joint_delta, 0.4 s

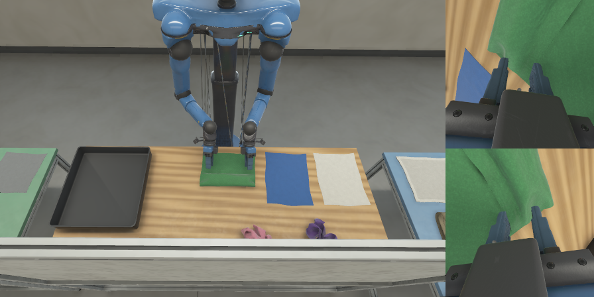R joints -33 -17 117 -22 -69 -41, 425 -86 56, 62 -2 -79, 76 -24 60, 34. L joints -21 -21 120 -15 -64 -53, 429 138 56, 62 1 -79, -76 -23 -60, 33. Torso joints 756. Base. Camera 1092 -19 1278, -54 1 -84, 0 100 1

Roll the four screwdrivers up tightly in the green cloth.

R525551499555403580504 L516556498542390588504 B500500500
